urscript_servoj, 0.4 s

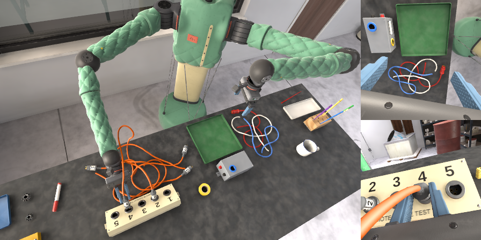R joints 87 36 -114 71 -88 -16 3, 1097 -187 959, 80 57 -17, 58 -81 0, 27. L joints 119 57 -99 121 111 -95 -7, 623 247 1254, 0 0 -100, -94 -34 0, 110. Torso joints 704. Camera 1223 -14 1986, -51 0 -86, -18 98 11
servoj([1.5169, 0.6271, -1.9933, 1.2433, -1.5324, -0.2803, 0.0570]) # right
rq_move(191) # right
servoj([2.0829, 0.9936, -1.7298, 2.1080, 1.9360, -1.6575, -0.1140]) # left
rq_move(0) # left
set_torso([0.704])

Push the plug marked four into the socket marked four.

servoj([1.5086, 0.6057, -2.0015, 1.2113, -1.5595, -0.2876, 0.0947]) # right
rq_move(255) # right
servoj([2.0818, 0.9929, -1.7302, 2.1063, 1.9355, -1.6573, -0.1152]) # left
